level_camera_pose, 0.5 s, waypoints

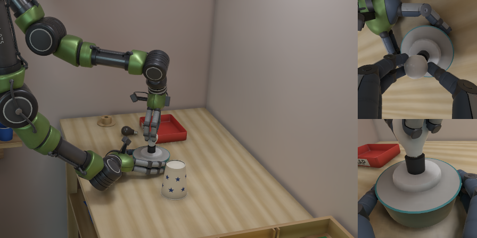R -51 810 1511, 73 22 65, 67 0 -75, 112, tips 0 -64 145, 12 66 147, -12 65 147. L -41 731 1522, -7 95 -30, 19 31 93, 27, tips 0 22 144, 12 -22 146, -12 -22 146. Base. Camera 835, 2 40 92, 100 -6 0
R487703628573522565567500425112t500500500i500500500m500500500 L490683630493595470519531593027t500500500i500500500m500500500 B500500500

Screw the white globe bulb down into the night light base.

R487703628573523565567500425097t500537500i500471502m500473502 L491682630474595485582530548013t500498499i500502500m500502500
